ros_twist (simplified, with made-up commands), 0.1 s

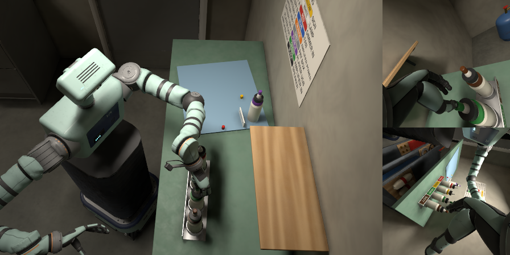R 406 -378 247, 84 9 -53, -10 99 0, 81, tips 13 -10 103, 18 89 104, 3 90 105. L 593 -29 238, 0 1 -100, -96 30 0, 22, tips 13 -22 105, 20 -56 105, 5 -56 105. Base. Camera 792 -420 1306, -29 47 -83, 85 53 0

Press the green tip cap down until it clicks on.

right_twist: {linear: {x: 0.000, y: 0.000, z: 0.000}, angular: {x: 0.00, y: 0.00, z: 0.00}}
right_gripper: {position: 0.081}
right_thumb: {thumb_x: 0.000, thumb_y: 0.000, thumb_z: 0.000}
right_index: {index_x: 0.000, index_y: 0.000, index_z: 0.000}
right_middle: {middle_x: 0.000, middle_y: 0.000, middle_z: 0.000}
left_twist: {linear: {x: -0.002, y: 0.006, z: -0.017}, angular: {x: 0.00, y: 0.00, z: 0.00}}
left_gripper: {position: 0.022}
left_thumb: {thumb_x: 0.000, thumb_y: 0.000, thumb_z: 0.000}
left_index: {index_x: 0.000, index_y: 0.000, index_z: 0.000}
left_middle: {middle_x: 0.000, middle_y: 0.000, middle_z: 0.000}
cmd_vel: {linear: {x: 0.000, y: 0.000}, angular: {z: 0.00}}
